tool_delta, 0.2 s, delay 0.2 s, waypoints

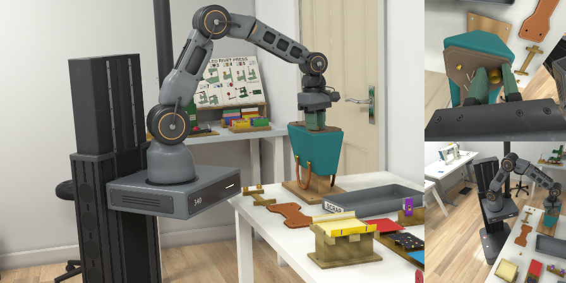R 301 304 1845, 1 100 0, -79 1 -61, 24. Base. Camera 543, -1 18 98, 100 6 0

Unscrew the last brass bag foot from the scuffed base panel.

R500500500500500611500 B500500500
